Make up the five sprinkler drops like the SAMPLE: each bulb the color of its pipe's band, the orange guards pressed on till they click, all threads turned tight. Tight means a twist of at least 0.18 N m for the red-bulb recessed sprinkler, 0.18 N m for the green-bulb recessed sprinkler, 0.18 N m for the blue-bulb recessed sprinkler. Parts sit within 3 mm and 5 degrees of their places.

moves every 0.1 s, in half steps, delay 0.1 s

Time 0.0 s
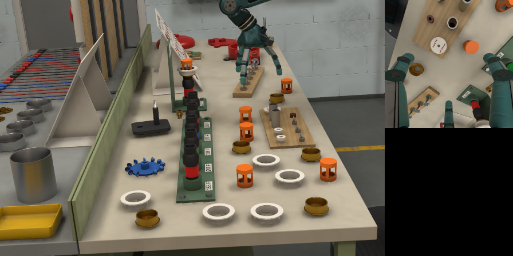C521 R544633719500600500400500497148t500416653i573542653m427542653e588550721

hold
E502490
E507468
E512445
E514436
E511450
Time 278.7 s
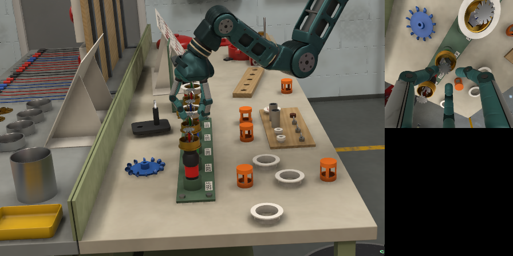C521 R497626610498600499600502505040t500466655i521512652m478513653e566602637

R478502541t500511497
R465500514t500509497
R456500492t500501500
R457500472
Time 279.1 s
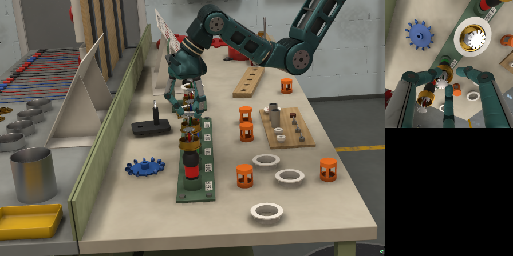C521 R493627617501600500600499505038t500476652i522513653m472516654e563602640

R466500462t500497501m509495497
R490500461m511494496
R516500465t500499500m505497498
R535496472m501500500
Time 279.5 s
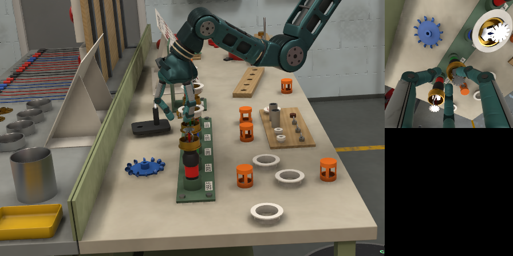C521 R488627609500600501600500504038t500474653i527515654m479512652e560598635

R549500478i496498498m498501501
R546500494i492495497
R537502516i492495497
R520502537i497498499
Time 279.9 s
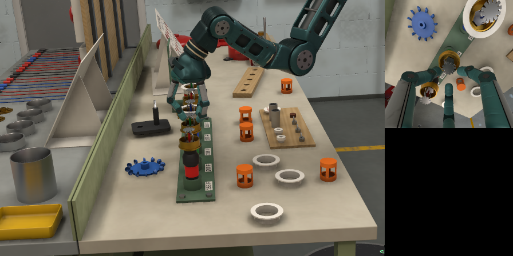C521 R497627608499600500600501504037t500472653i522513652m477513652e565602636

R504502550i500500501
R487502555t500507498i501501501
R476502545t500512497
R465498518t500509498
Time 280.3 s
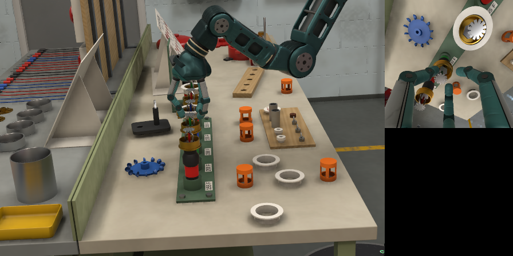C521 R495627616500600500600500504037t500472653i522513653m477513652e566603639

R458500492t500502500
R457500470t500498501m505497499
R464500460m510494498
R490500461t500498500m511493496
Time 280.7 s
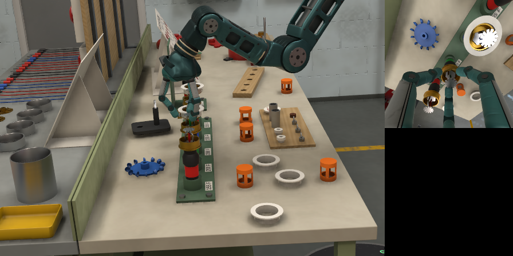C521 R487627612500600500600500504037t500474653i522513653m474515654e559598637

R516500463m505497498
R535498472m500500499
R547498480i495497498m498501501
R546496496i492495497
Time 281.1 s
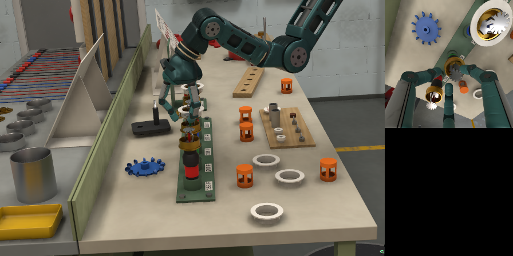C521 R491627608500600500600500504040t500474652i530517655m479512652e561598635

R537498516i492495497
R520502537i497498499
R504504550i500500501
R490504554t500508498i501501501
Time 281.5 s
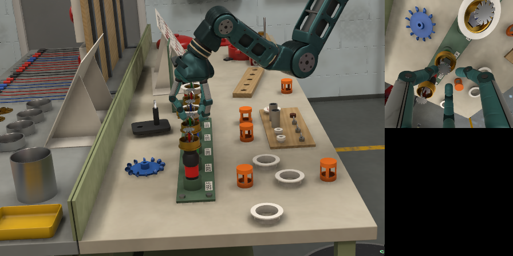C521 R496627612499600500600501505041t500465654i521512652m477513653e566603638

R478500539t500512497
R465498514t500509498
R458500494t500501500
R457500474t500498501
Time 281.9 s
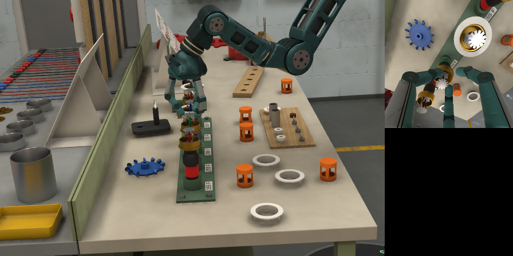C521 R492627616501600500600499505039t500477652i522513653m470518655e562601639

R464498462m509495497
R490498459m511494496
R516498463m505497498
R535498472m501500500
